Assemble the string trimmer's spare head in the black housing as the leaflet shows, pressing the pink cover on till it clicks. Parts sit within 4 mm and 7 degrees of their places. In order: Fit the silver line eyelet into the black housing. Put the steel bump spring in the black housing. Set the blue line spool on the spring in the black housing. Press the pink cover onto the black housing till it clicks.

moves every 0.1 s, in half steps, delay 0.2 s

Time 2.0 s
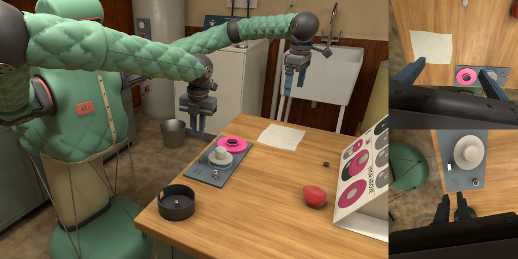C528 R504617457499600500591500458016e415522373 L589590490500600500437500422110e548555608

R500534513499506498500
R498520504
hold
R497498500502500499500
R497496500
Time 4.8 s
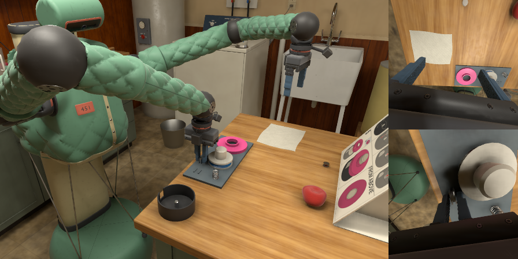C528 R507648465500600500587500450010e433534380 L589590490500600500437500422110e548555608

R497486500
R497462500
R491446489
R480442472
R467456449e450490463
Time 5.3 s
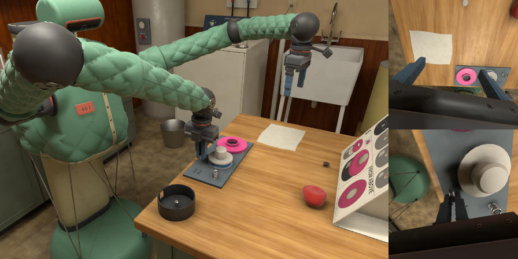C528 R506643465500600500587500450009e432532380 L589591490500600500437500422110e548555608

R454476429e439498452
R447492417e431512442
R443498410e423514441
R443498412e424514446
R444496414500498500500e422516450
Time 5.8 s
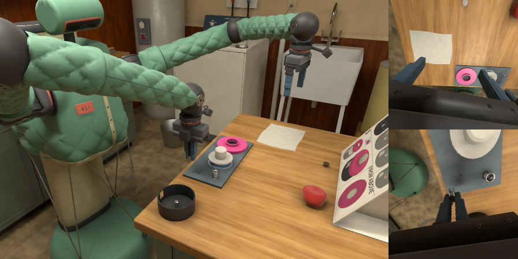C528 R496636448500600500587500450009e415529369 L589591489500600500437500422110e548555608

R444496414e419516452
R444498417
R450498425
R458500434
R469498451
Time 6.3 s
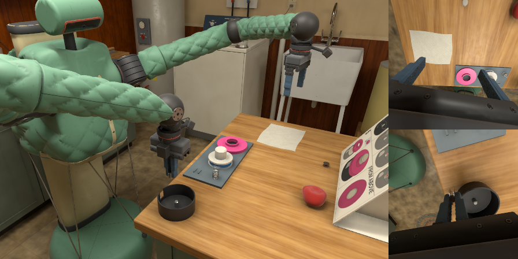C528 R481636425500600501587500451009e390531355 L589590490500600500437500422110e548555608

R477496467e474508490
R485496481
hold
hold
hold
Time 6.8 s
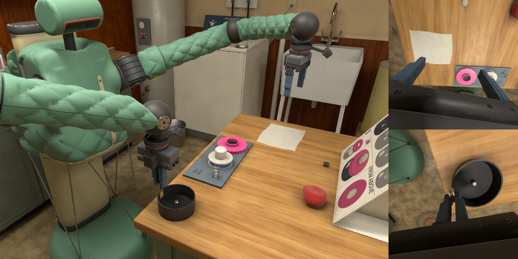C528 R475636415500600500587500451009e377534350 L589591490500600500437500422110e548555608

R499504498500498500500
R499512498
R499514498
R499512498
R497510500
R497510500
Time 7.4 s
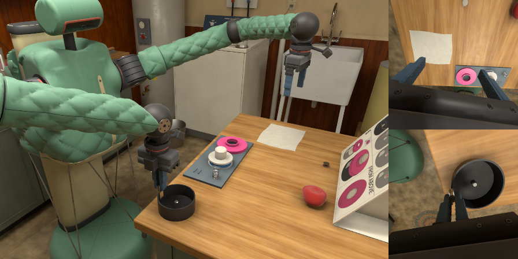C528 R475638415500600500587500452009e378535349 L589591490500600500437500422110e548555608

R497506500
hold
hold
R497506500
R497516500
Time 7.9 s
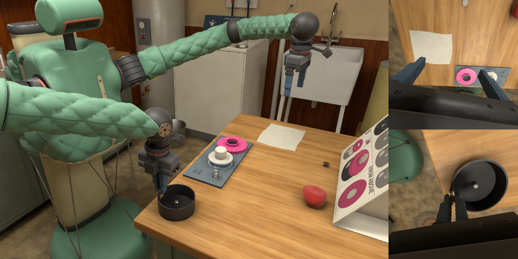C528 R475641415500600500587500452009e379536349 L589590490500600500437500422110e548555608

R497520500
R497518500e518510501
R497516500
R498512501
hold
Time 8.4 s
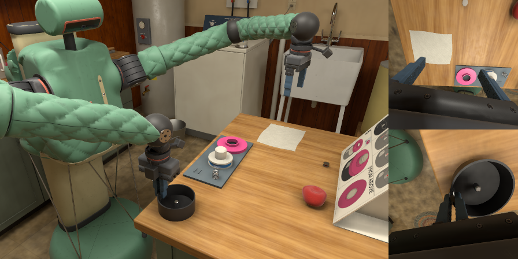C528 R475645414500600500587500452009e380538349 L589591490500600500437500422110e548555608

hold
R497502500500500500529
hold
hold
hold
hold
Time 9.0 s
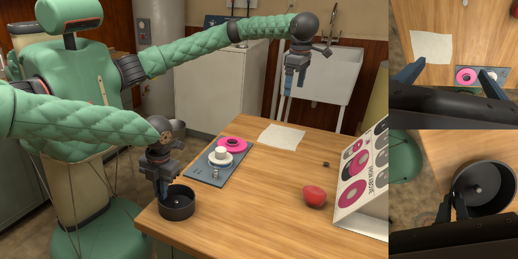C528 R475646414500600500587500452022e381538349 L589591490500600500437500422110e548555608

hold
R498482501
R498458501
R508442507
R524442517e521476517
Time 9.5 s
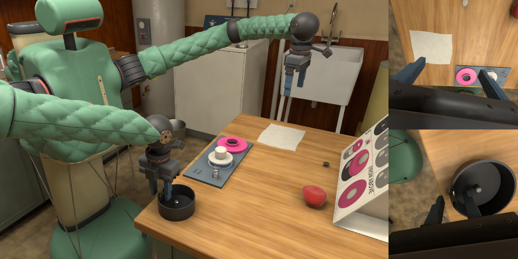C528 R475644415500600500587500452038e381538349 L589591490500600500437500422110e548555608

R546458532e557480526
R571480548e590490533
R586500557e610502538
R589506560e613510543
R587506558e607512545
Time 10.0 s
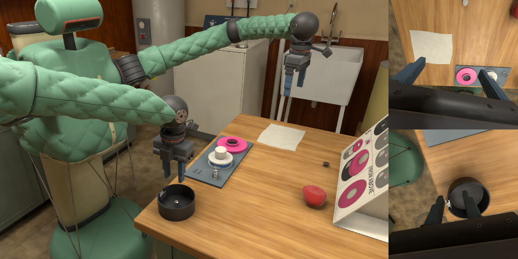C528 R488635423499600500588500452038e389532354 L589590490500600500437500422110e548555608

R585506558
R578506553
R565504543
R550502534
R534500524e546512525
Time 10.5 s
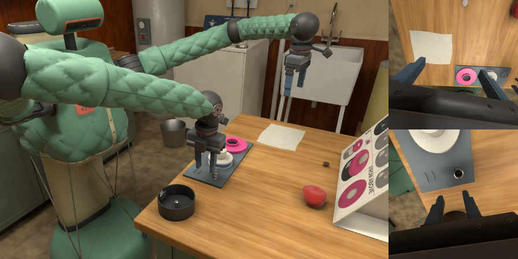C528 R511637437499600500587501452038e415533366 L589591490500600500437500423110e548555608

R518498513
R505498506
hold
hold
hold
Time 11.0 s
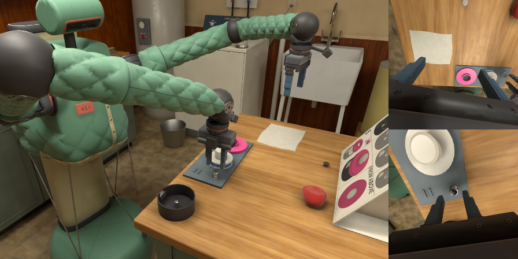C528 R518638442500600500588500452038e424534371 L589590490500600500437500422110e548555608

R499518498
R499538498
R497540500
R497528500
R497512500
R497502500
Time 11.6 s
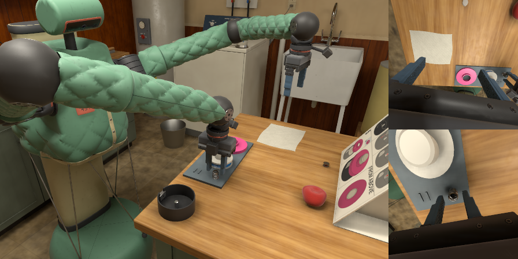C528 R518644442499600500587500452038e426538371 L589591490500600500437500422110e548555608

hold
hold
R497498500500502500462
hold
hold
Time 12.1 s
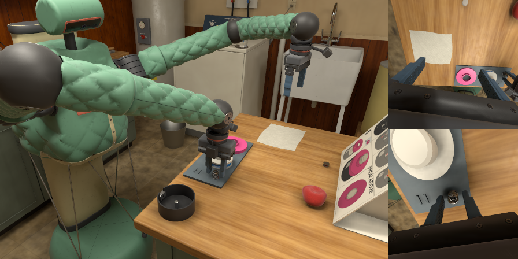C528 R518646442500600500587500451038e426539371 L589590490500600500437500422110e548555608

hold
R497494500
R497474500
R496452498e492486503
R486442486e479480496
